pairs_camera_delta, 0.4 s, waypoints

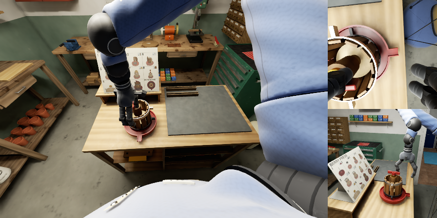R -156 25 561, 0 64 77, -11 76 -64, 92, tips 0 -60 177, 15 55 178, -15 55 178. Base. Head -10 50. Camera 1544, 0 -64 -77

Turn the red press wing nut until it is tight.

position x=-46 y=-26 z=+24 rotation rx=-0.4 ry=-3.8 rz=-4.5 grip=-3 thumb thumb_x=+0 thumb_y=+4 thumb_z=+0 index index_x=+0 index_y=+0 index_z=+0 middle middle_x=+0 middle_y=+0 middle_z=+0 | base forward=+0 left=+0 turn_left=-0.1
